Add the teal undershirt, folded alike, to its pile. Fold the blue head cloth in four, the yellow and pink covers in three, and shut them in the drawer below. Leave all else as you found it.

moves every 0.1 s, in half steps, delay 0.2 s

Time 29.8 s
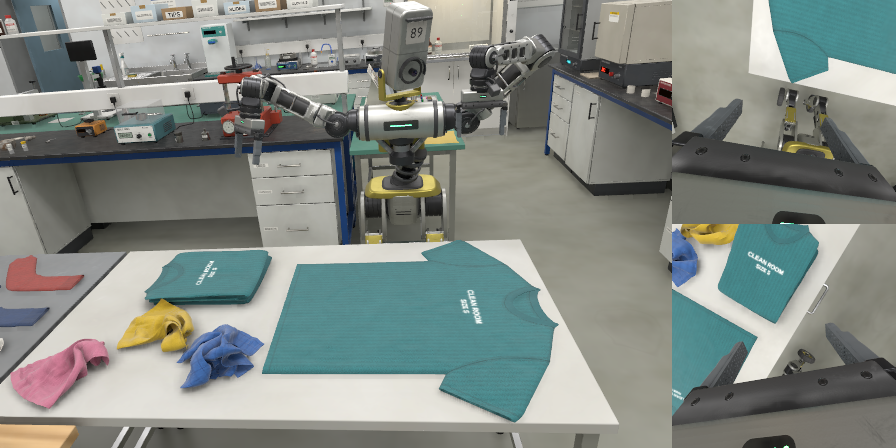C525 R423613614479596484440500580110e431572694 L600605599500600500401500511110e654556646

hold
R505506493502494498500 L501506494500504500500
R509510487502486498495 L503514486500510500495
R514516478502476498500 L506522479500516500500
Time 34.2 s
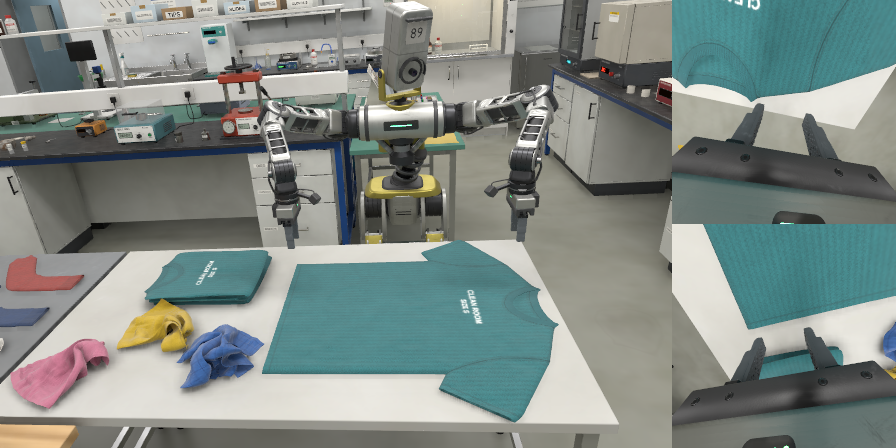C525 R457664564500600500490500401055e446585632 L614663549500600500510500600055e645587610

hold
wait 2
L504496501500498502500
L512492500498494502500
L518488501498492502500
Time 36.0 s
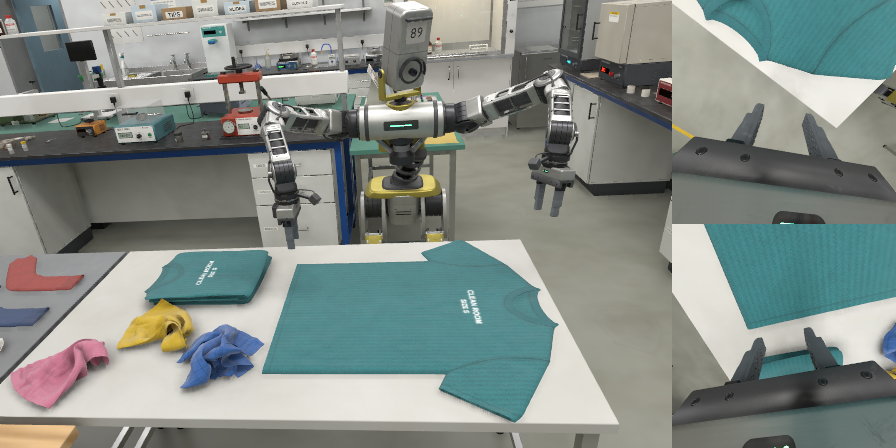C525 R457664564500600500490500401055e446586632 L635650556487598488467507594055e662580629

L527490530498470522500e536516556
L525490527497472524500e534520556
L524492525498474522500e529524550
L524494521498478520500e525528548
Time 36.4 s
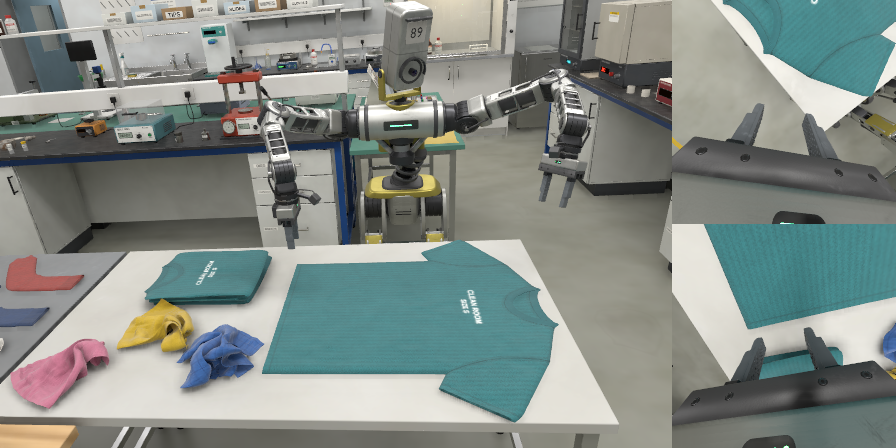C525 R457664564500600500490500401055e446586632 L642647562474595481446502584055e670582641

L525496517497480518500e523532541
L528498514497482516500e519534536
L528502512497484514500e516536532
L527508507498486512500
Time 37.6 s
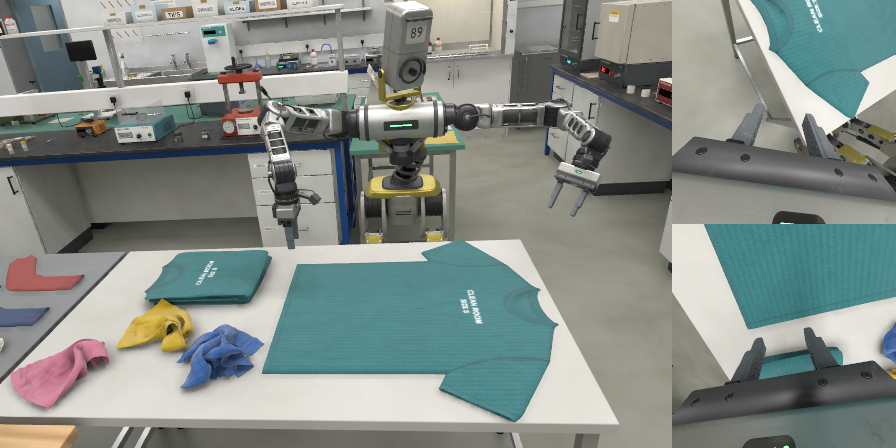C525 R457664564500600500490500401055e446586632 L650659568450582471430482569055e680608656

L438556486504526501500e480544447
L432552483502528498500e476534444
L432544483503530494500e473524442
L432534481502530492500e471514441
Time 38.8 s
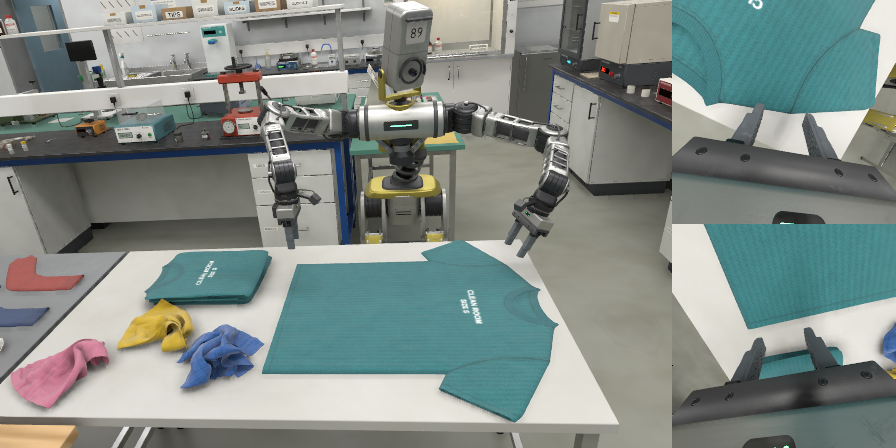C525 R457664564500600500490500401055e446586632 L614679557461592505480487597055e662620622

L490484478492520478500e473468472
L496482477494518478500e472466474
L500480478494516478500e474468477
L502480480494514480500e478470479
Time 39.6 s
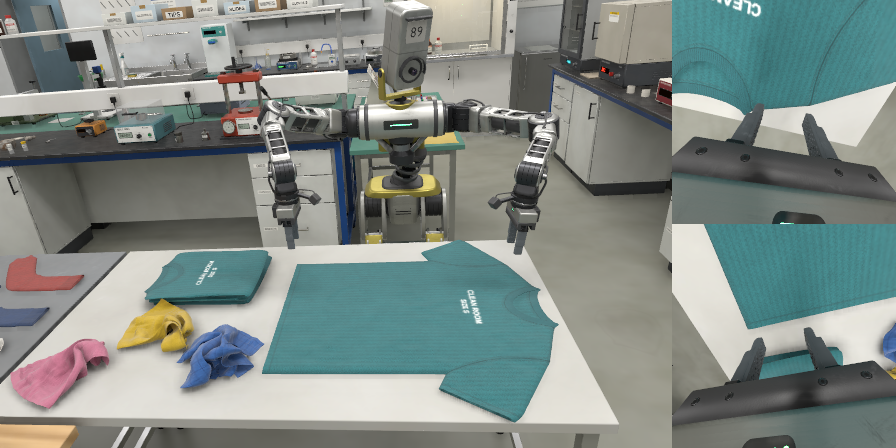C525 R457664564500600500490500401055e446585632 L612672547491600503505498600055e650607610

L504486491498504491500
L503492494499502494500
L500498498498502498500
Le500494500
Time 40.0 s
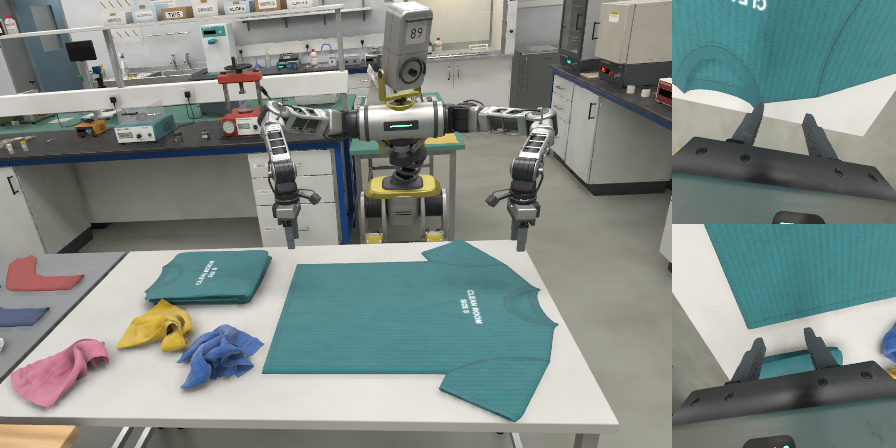C525 R457664564500600500490500401055e446586632 L613669545499600500509500600055e647603608

L500500500
hold
hold
L500500500
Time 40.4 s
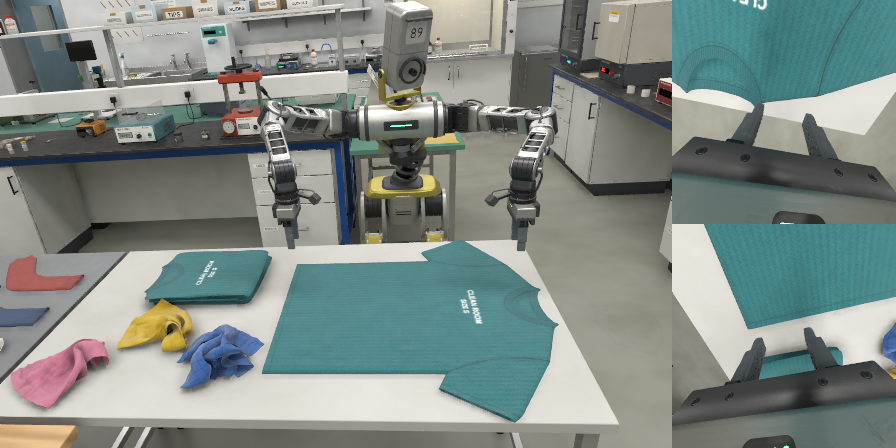C525 R457664564500600500490500401055e446586632 L613668545500600500510500600055e647602608

R496498499
R489494502500502500500
R481488504498504500500
R472482507496506499500e488486518
R462478509494508499500e485484524
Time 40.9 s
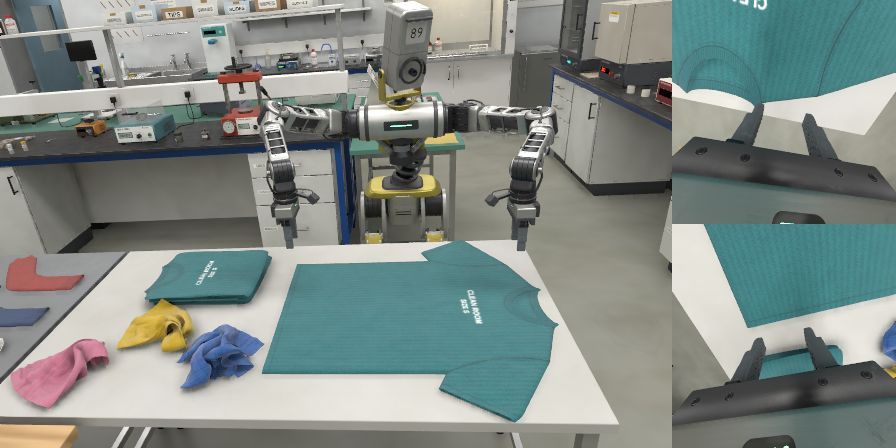C525 R456663564500600500489500401055e445586632 L613668545500600500510500600055e647602608

R455474512492510498500e480484531
R450472517493512497500e474488538
R445470520493514495500e473488544
R442470525491514494500e470490549
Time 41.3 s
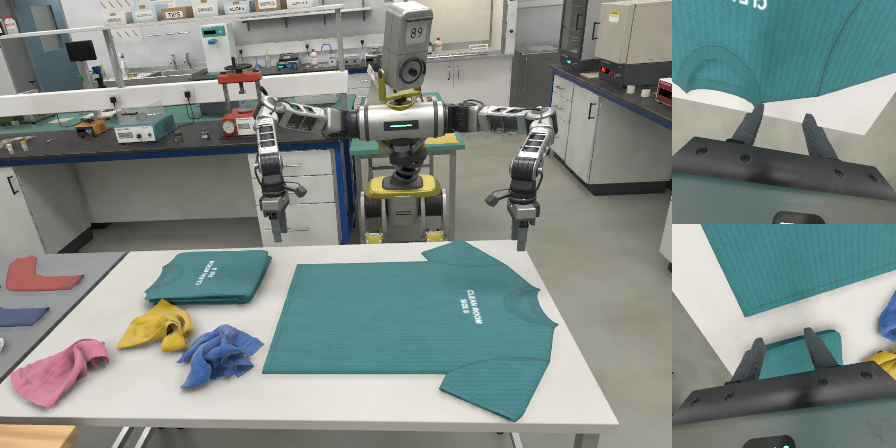C525 R446657567501600494481494402055e441582640 L613668545500600500510500600055e647602608

R439470529489516492500e469492557
R438472535488516489500e467496563
R441476540488516488500e467502567
R445482542487516485500e466512571
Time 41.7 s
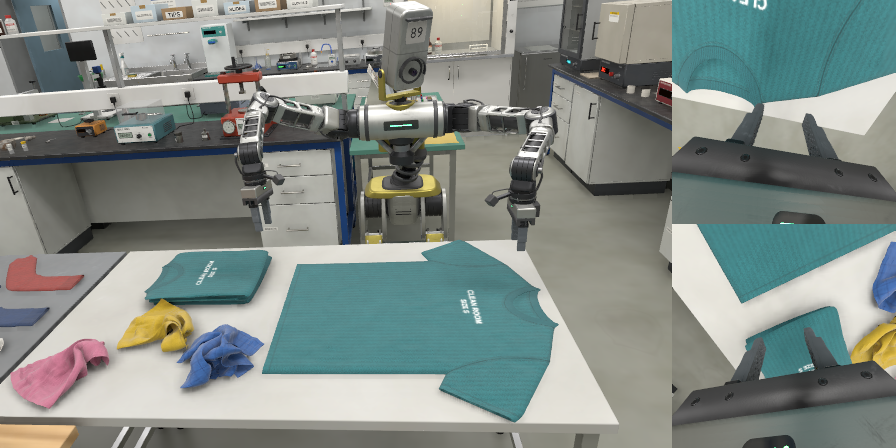C525 R433651573507599486470488405055e434580652 L613669545500600500510500600055e647602608

R451488543485518483500e467518573
R461494543484518479500e469528574
R474502542482514476500e472538572
R485510538483512472500e476548569
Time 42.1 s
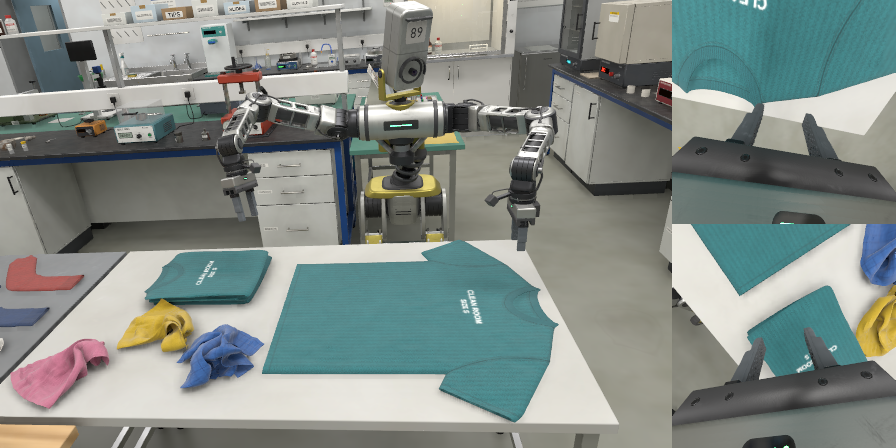C525 R423648581515596475458483411055e428583663 L613668545500600500510500600055e647602608

R496516530481512470500e480556561
R506522524481510470500e485564558
R511530516485508475500e489566545
R506536511490506480500e494564529
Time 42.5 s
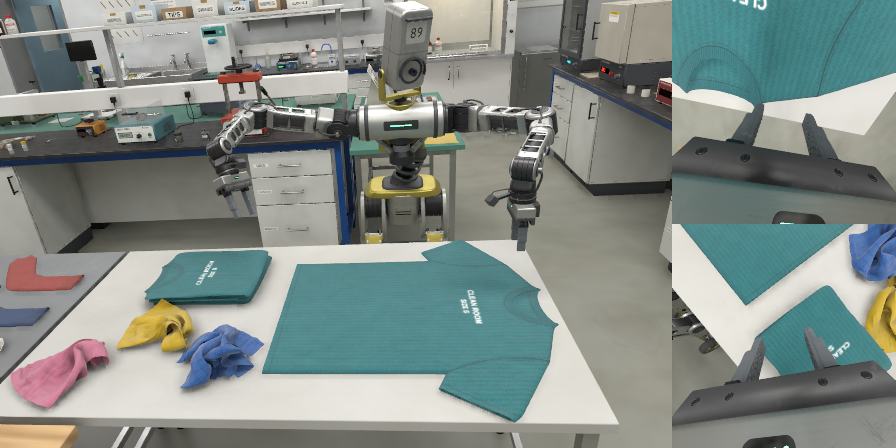C525 R421650589531586460446482418055e423593678 L613668545500600500510500600055e647602608

R500542508493506484500e497560516
R499548506498506489500e500554510 Le500498498
R506552499500504492500
R516552491500500492500e502554488
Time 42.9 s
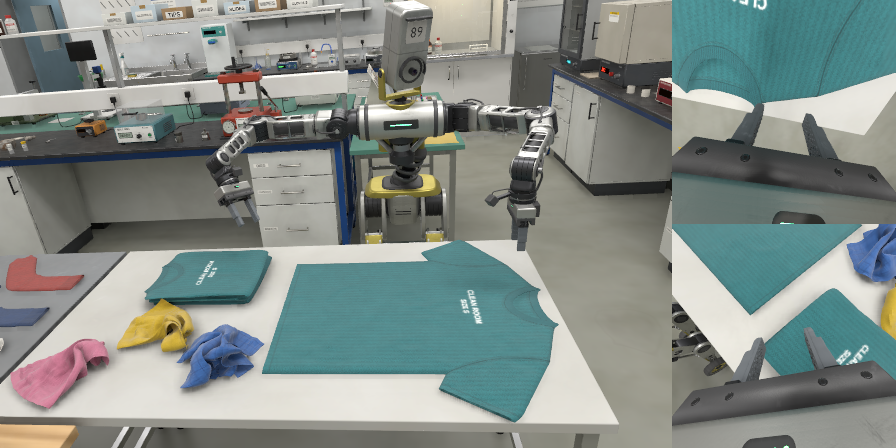C525 R422658591541578452439484422055e421607686 L613668545500600500510500600055e647602608

R528550481500496492500e504540478
R538548475502494492500e507540475
R549546469501492494500e507544465
R556538462501488496500e510540459
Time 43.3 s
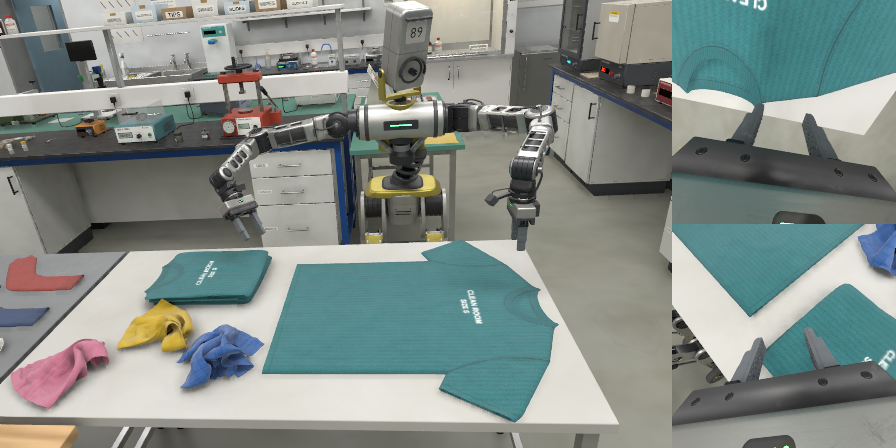C525 R428671588547575453440489421055e422621682 L613668545500600500510500600055e647601608

R563530457500484500500e512532451
R568524452500482502500e513524445
R569516450497482504500e513518443
R571510449497480506500e515512442
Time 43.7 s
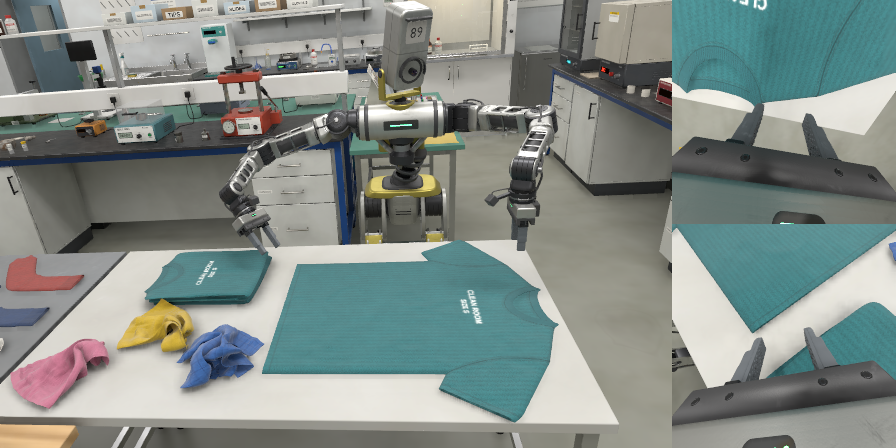C525 R439677580552574458447490416055e424627675 L613668545500600500510500600055e647601608

R569502450498480510500e516502438
R566498454500480512500e517492436
R561496459502478513500e520490439
R553496468503480515500e520484441
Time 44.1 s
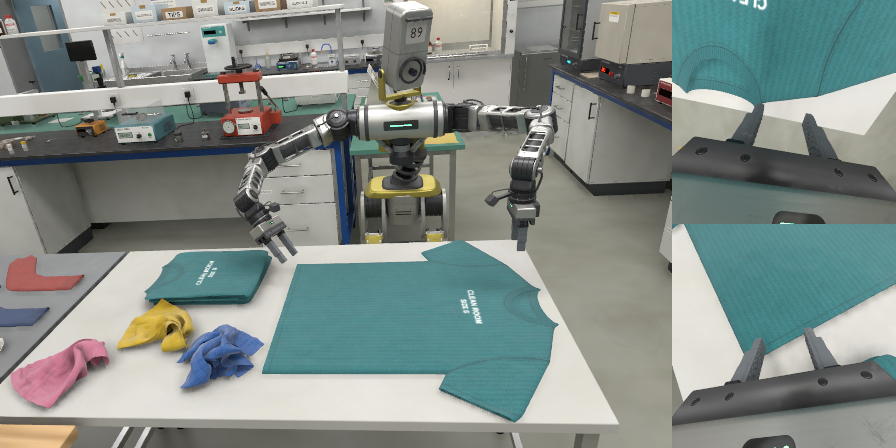C525 R456679568554577466463486408055e428629659 L613668545500600500510500600055e647601608

R545500478509482518500e519474445
R533502488512484521500e518470449
R522500494514486523500e518466450
R509498496515488525500e521468457
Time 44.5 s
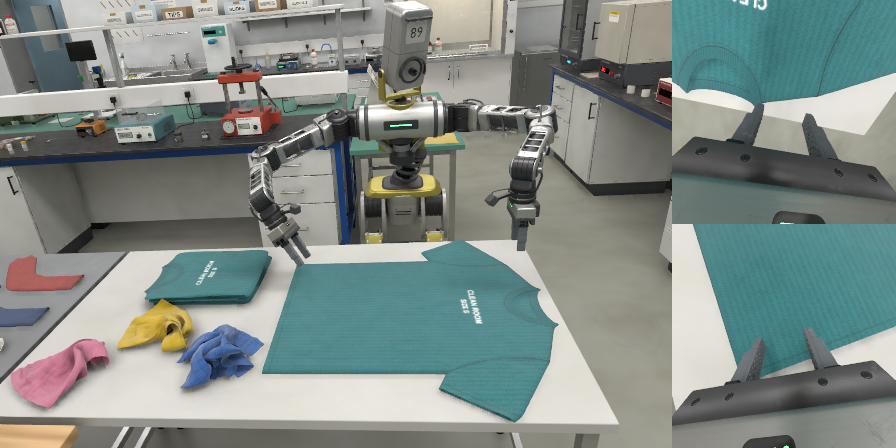C525 R465679563549584477477487404055e431625649 L613668545500600500510500600055e647601608

R501494496515490525500e522466459
R494490497513492525500e519460467
R489486496510494524500e516458472
R482482497510496524500e518464473
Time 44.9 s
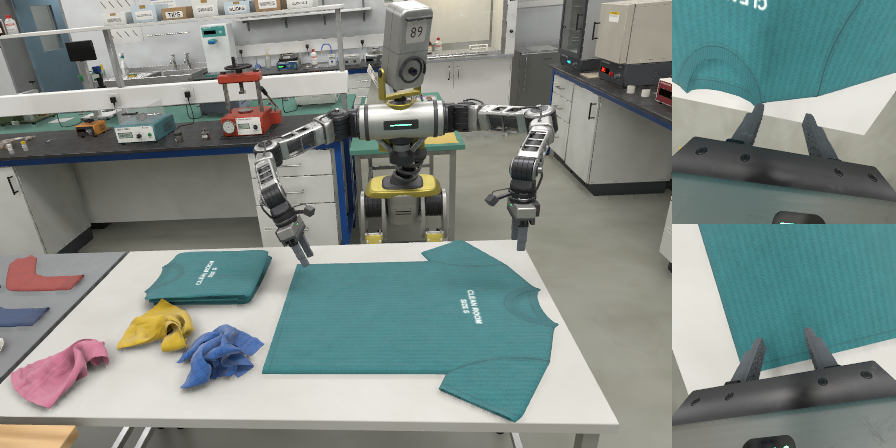C525 R467678562534594490487494401055e436618639 L613668545500600500510500600055e647601608

R480480496508498524500e516468481 Le500502500
R480480496506498522500e514468480
R478480496504498521500e515472485
R478480496504500519500e512472488
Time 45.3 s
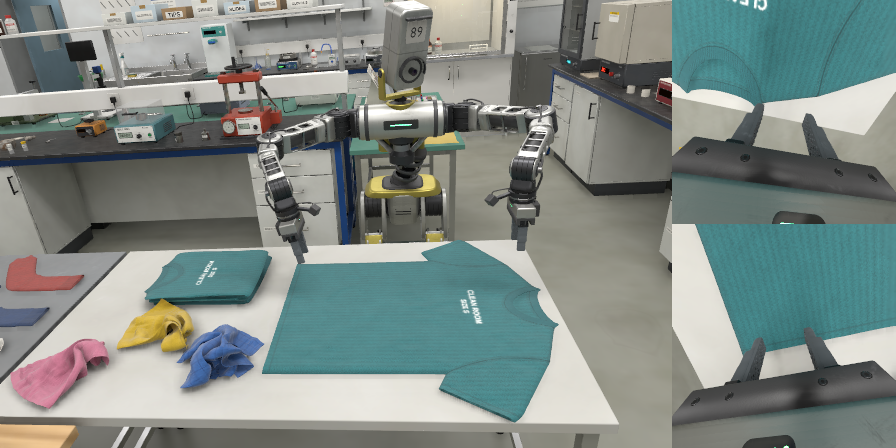C525 R463674561517599496490498401055e439610634 L613669545500600500510500600055e647601608

R482484499503500515500e511478488
R486484497502500511500e507478495
R488488498502502509500
R492490498501502506500
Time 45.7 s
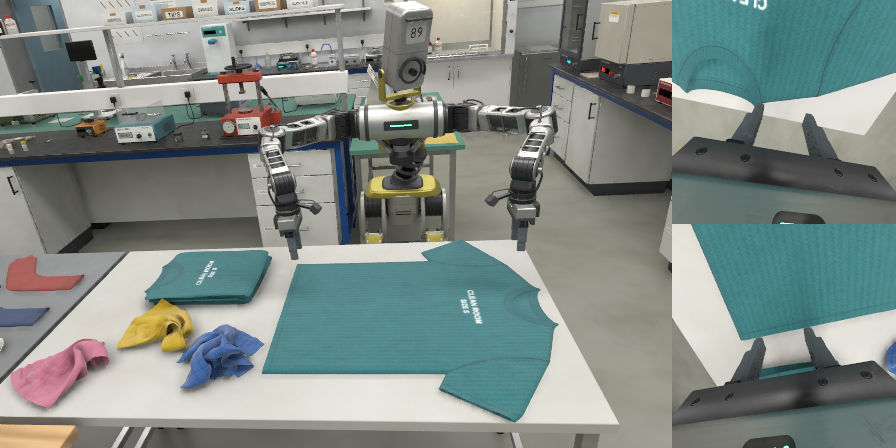C525 R459670561504600499491500400055e442604631 L613669545500600500510500600055e647601608

R496496499501500504500
hold
hold
R500514500 L500514500
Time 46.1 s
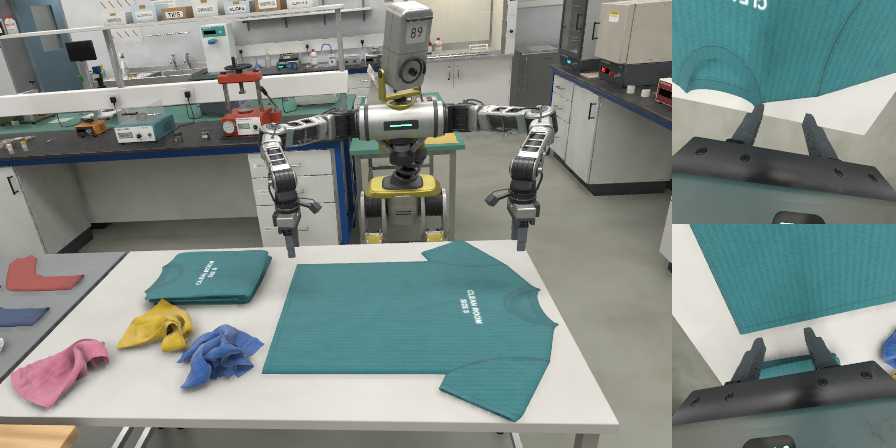C525 R457668560500600500490500400055e443602630 L613668545500600500510500600055e647601608

R500528500 L500530500
R500546500 L500548500
R500560500498500500500 L500558500500500498500
R500566500 L500564500
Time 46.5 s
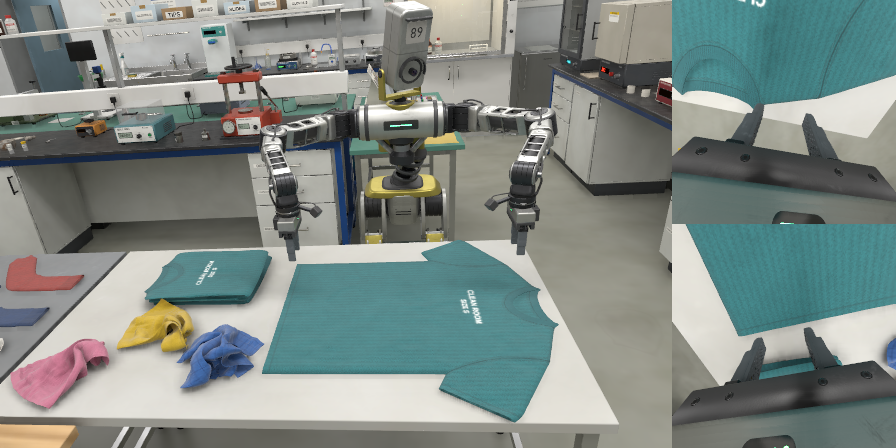C525 R457672560500600500490500400055e443604630 L613673545500600500510500600055e647603607

R500564500 L500564500
R500558500e510522490 L500558500
R500550500 L500550500
R500538500 L500538500
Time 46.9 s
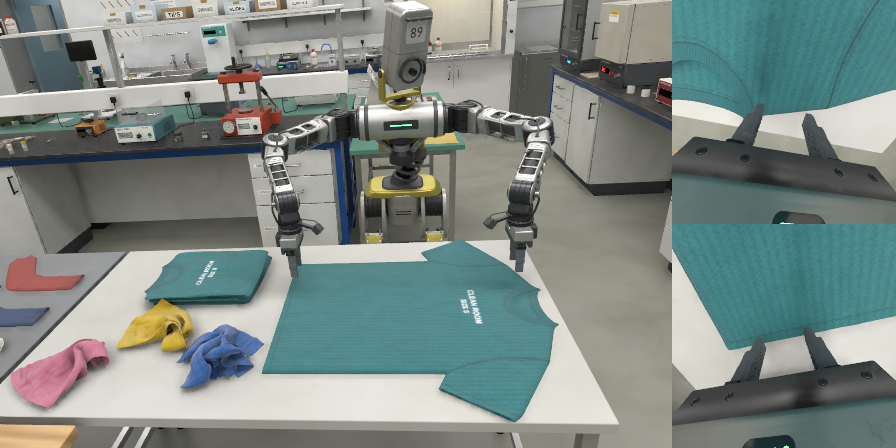C525 R457686560500600500490500400055e444610629 L613686545500600500510500600055e645609606

R500526500 L500526500
R500512500 L500512500
L500504500
hold
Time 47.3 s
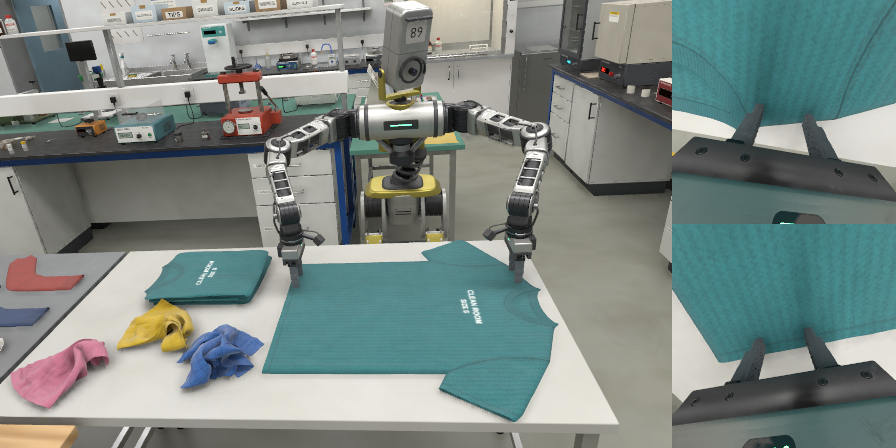C525 R457694561500600500490500400055e446614628 L613694545501600500510500600055e643613605

hold
R500502500
R500504500 L500502500
R500506500 L500506500
R500506500 L500508500
R500508500 L500506500
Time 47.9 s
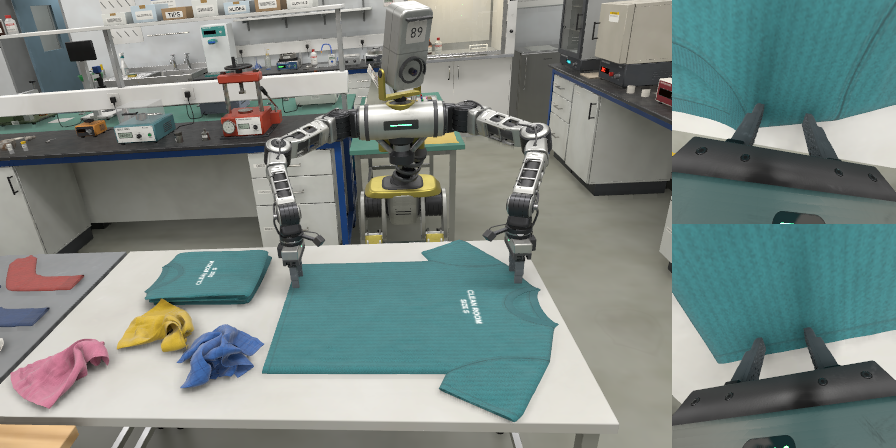C525 R457694561500600500490500400055e446614627 L613694545501600500510500600055e643614605

R500508500 L500504500
R500508500 L500504500
R500508500 L500506500
L500506500
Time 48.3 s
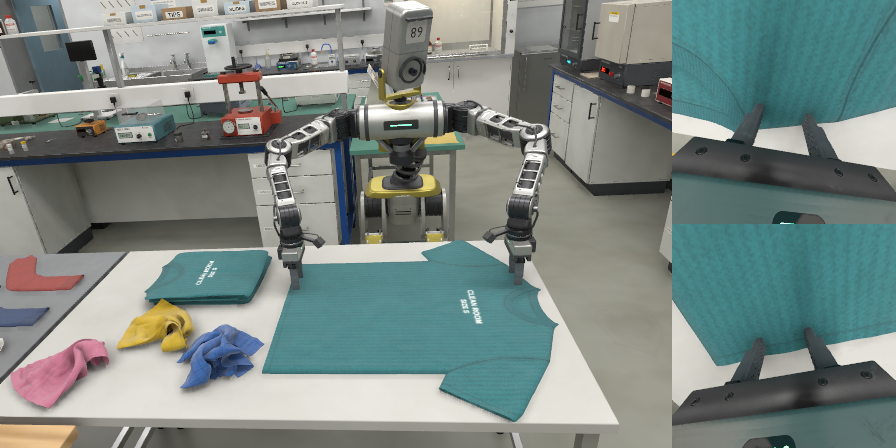C525 R457695560500600500490500400055e446615627 L613695545500600500510500600055e643614605

L500506500
R500508500500500500490 L500508500500500500490
R500508500500500500490 L500506500502500500490
L500508500502500500490
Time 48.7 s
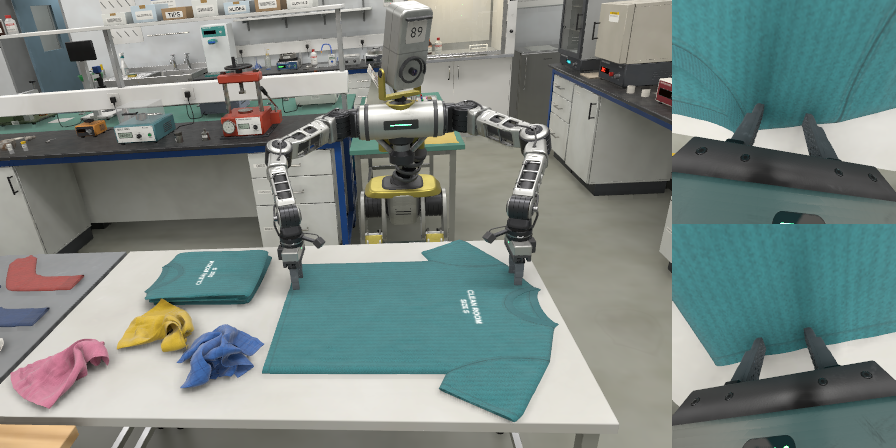C525 R457695560500600500490500400054e446615627 L613696545500600500510500600055e643615605

R500508500500500500504 L500508500500500500504
R500508500500500500497
L502506502502500498494
R500508502
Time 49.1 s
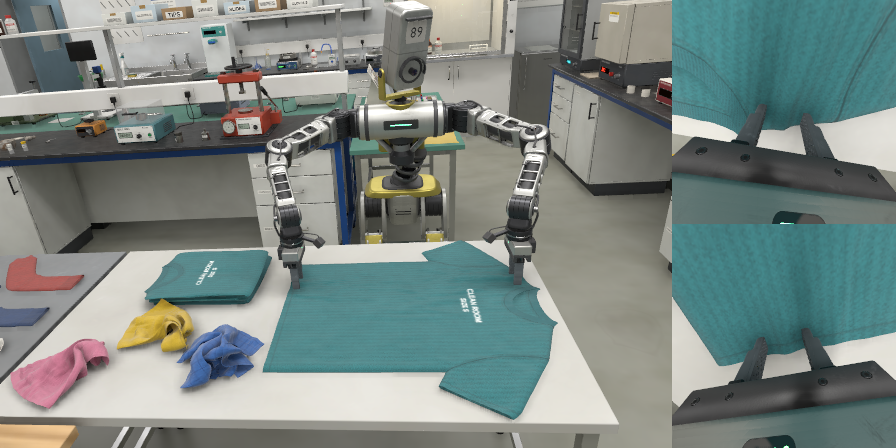C525 R457695560500600499490499400047e446615627 L613696545500600499510501600049e643615605

L502508500
R500508502500500500491 L502508500500500500490
L502508500500500500490
R498508502500500500503 L502508502500500498504
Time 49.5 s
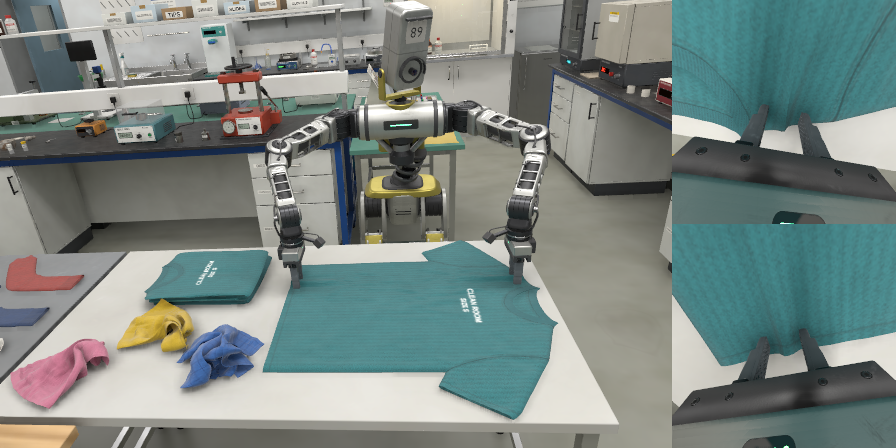C525 R457695560500600499490499400034e446615627 L613696545500600500510500600033e643615605

hold
hold
L502508500502500500500
R500510502502500500490 L502508500502500500490
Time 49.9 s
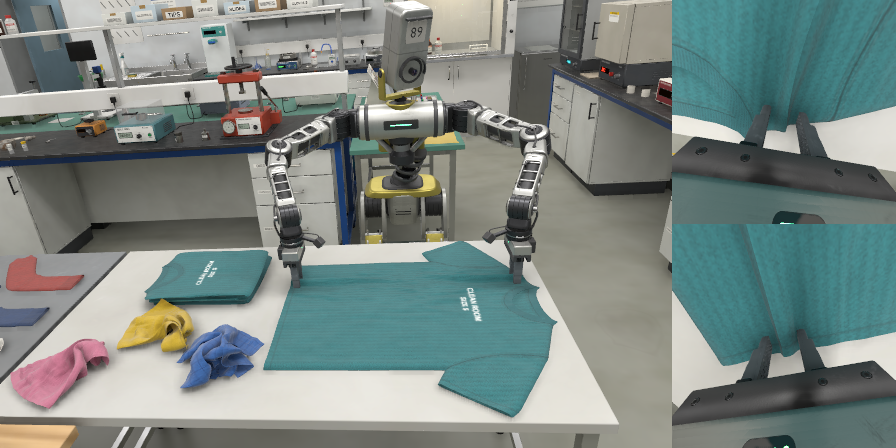C525 R457695560500600499490499400037e446615627 L613696545500600499510501600037e643615605

R500510502502500500490 L502508502500500500490
R500510502500500500490 L502508502500500498500
L502508502502500498504
R500508502
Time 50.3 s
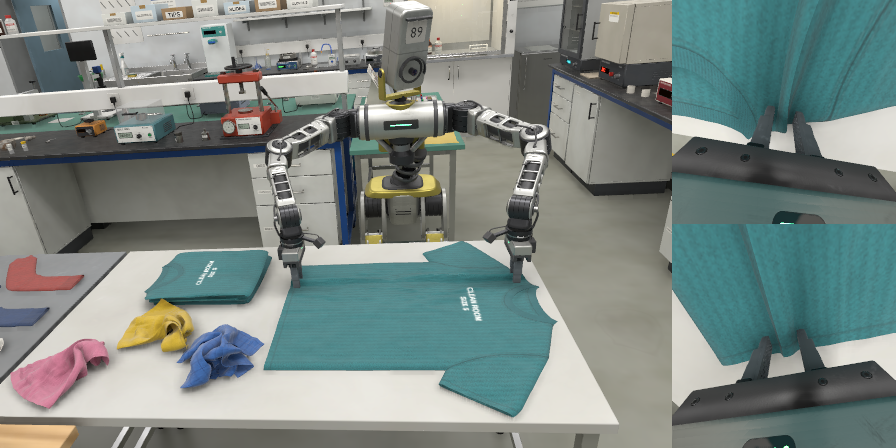C525 R457695560500600499490499400036e446615627 L613696545500600499510501599027e643615605

hold
hold
R498510500502500500504 L500508500
hold
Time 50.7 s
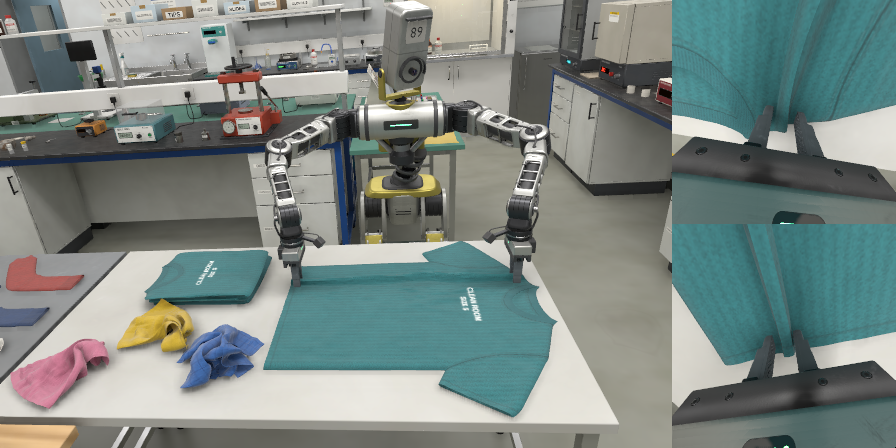C525 R457695560500600499490499400027e446615627 L613696545500600500510500599031e643615605

R500508502
R500510502500500500490 L502510500500500500490
R500510502500500500490 L502510500500500500490
hold
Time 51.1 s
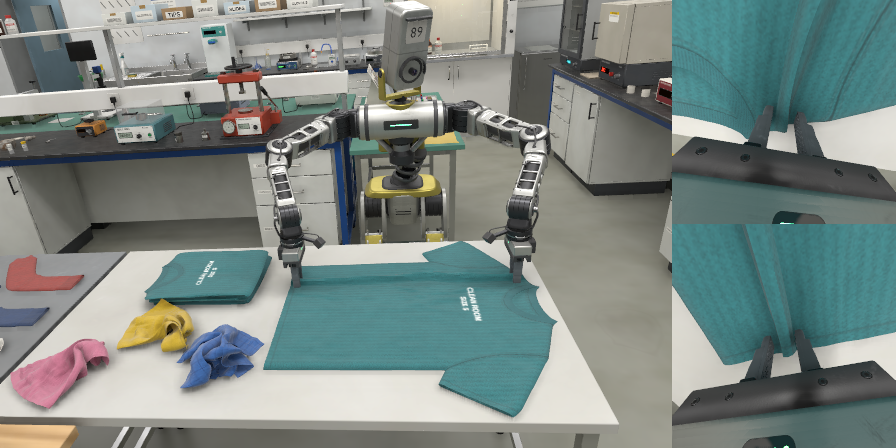C525 R457695560500600499490499400021e446615627 L613696545500600500510500599025e643615605

R498510502500500500504 L500508502502500498503
R498510502502500500496 L502508502502500498496
R500510502502500500490
hold
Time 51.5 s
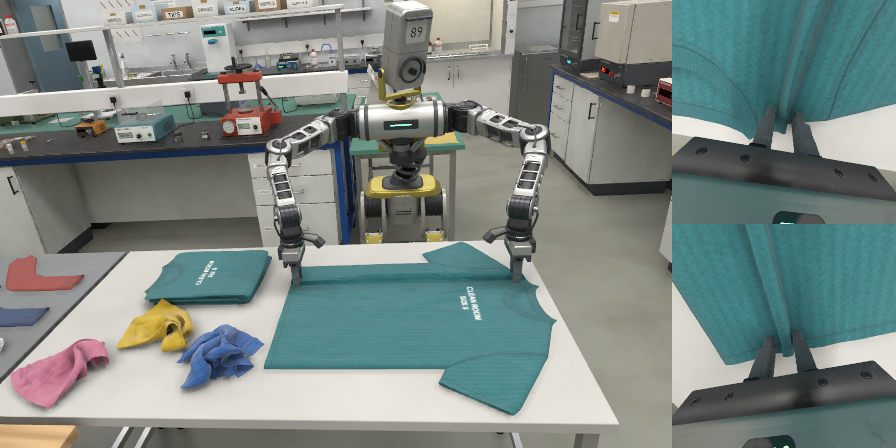C525 R457695560500600499490499400025e446615627 L613696545500600500510500599024e643615605

R500510502500500500503
R500508502500500500496 L502510502500500500493
hold
R498510502
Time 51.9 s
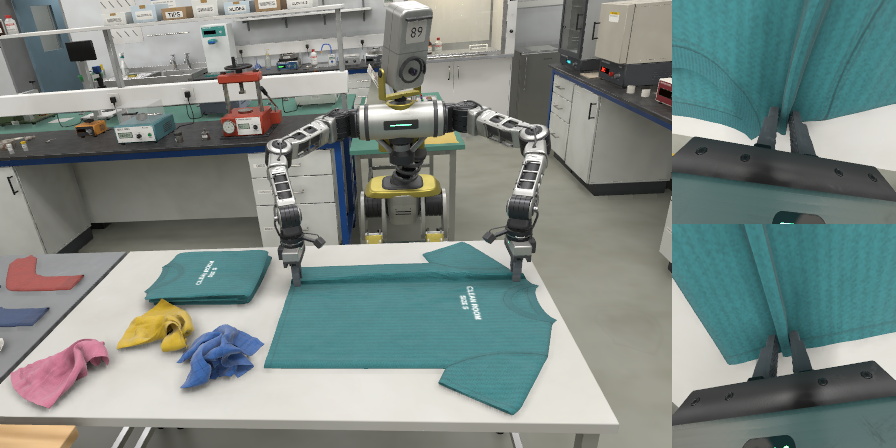C525 R457695560500600499490499400012e446615627 L613696545500600499510501599010e643615605

hold
R500510502502500500495 L502508500502500498497
L502510500502500498497
R498510502500500500503
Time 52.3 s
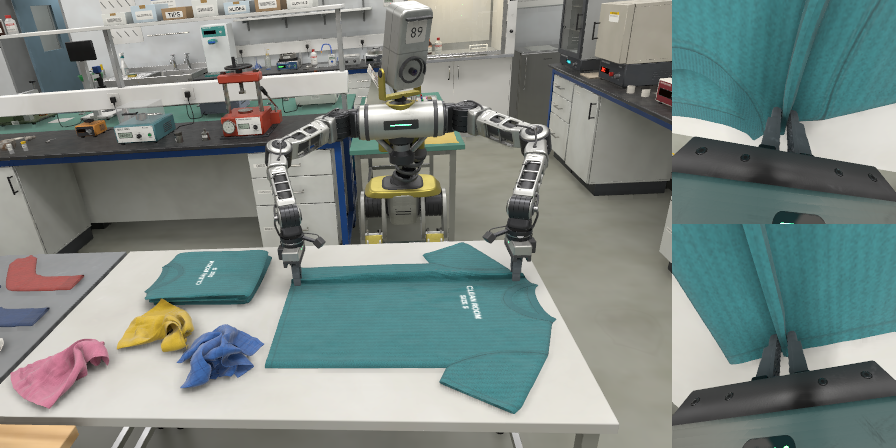C525 R457695560500600499490499400005e446615627 L613696545500600499510501599006e643615605

hold
R500510502502500500495 L502510502500500498495
hold
L502510500502500500500
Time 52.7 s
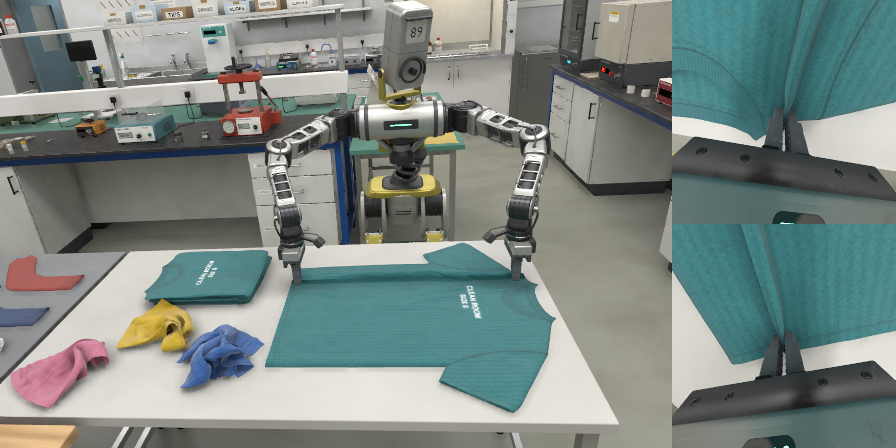C525 R457695560500600499490499400006e446615627 L613696545500600500510500599004e643615605

hold
L500508502
hold
hold
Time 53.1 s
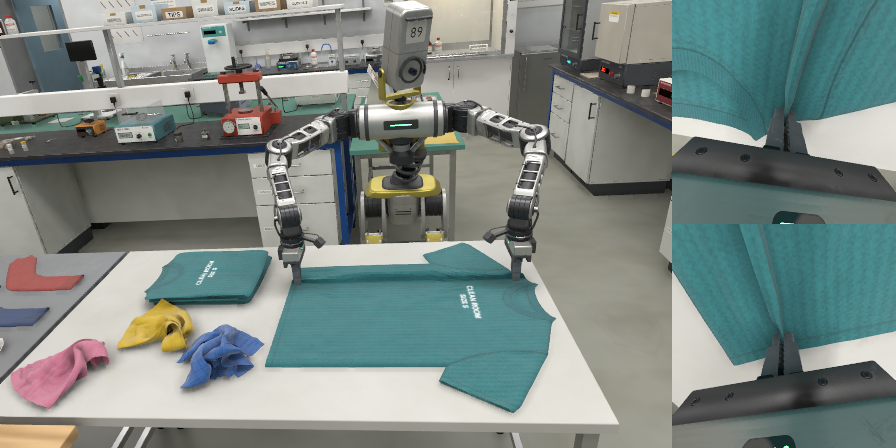C525 R457695560500600499490499400004e446615627 L613696545500600500510500599004e643615605

hold
R498496502 L502494500
R498478502 L502478500
R498454502 L502452500
R497436504 L502436502
R498430502500502500500 L502428500500498500500
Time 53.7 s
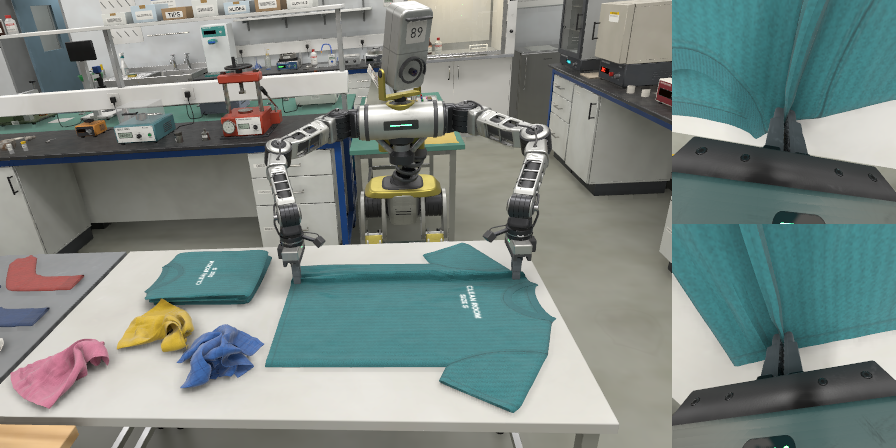C525 R457694560500600500491500400004e446614628 L613694545500600500510500599004e644614606

R498430502 L502430500
R500432502498500500500 L502430500498500500500
R500432502496500499500e487464516 L502432502494500499500e514466511
R500430502494500501500 L502432502494500501500e516464513
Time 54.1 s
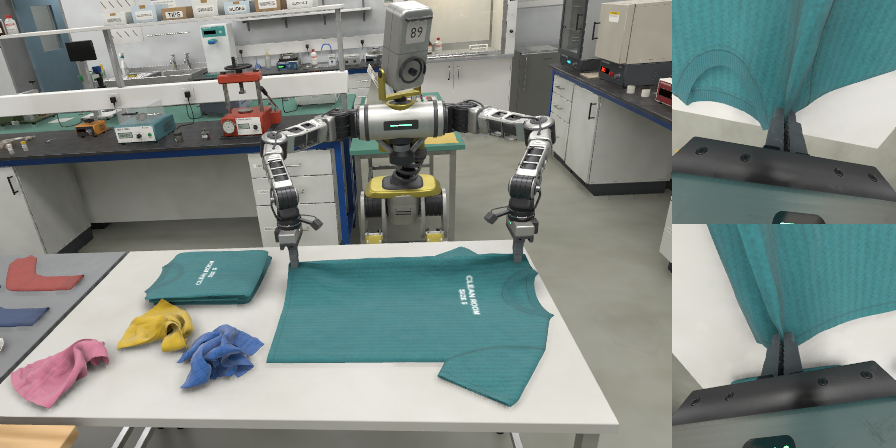C525 R457679561500600500490500401004e443608630 L613679545500600500510500600004e647608607

R499430504494500501500 L504432503494500501500
R499432504494500501500 L502430502494500501500
R499432504494500501500 L501430504494500501500
R499430504494500501500 L501432506494500501500
